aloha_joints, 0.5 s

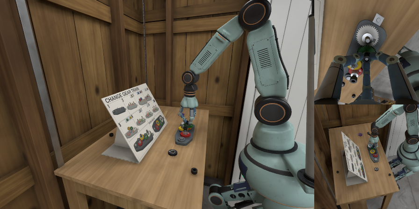R joints 14 1 129 5 39 167, 314 -77 64, 0 0 -100, -100 6 0, 17, tips 0 -16 146, 15 8 146, -14 8 146. Torso joints 155. Base. Camera 215 718 404, 33 -90 -29, -94 -34 -2
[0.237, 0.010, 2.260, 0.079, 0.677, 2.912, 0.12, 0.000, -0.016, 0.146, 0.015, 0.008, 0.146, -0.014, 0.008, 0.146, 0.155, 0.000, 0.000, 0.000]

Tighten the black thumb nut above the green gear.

[0.237, 0.010, 2.259, 0.078, 0.678, 2.910, 0.18, 0.000, -0.021, 0.147, 0.017, 0.009, 0.146, -0.018, 0.010, 0.146, 0.155, 0.000, 0.000, 0.000]
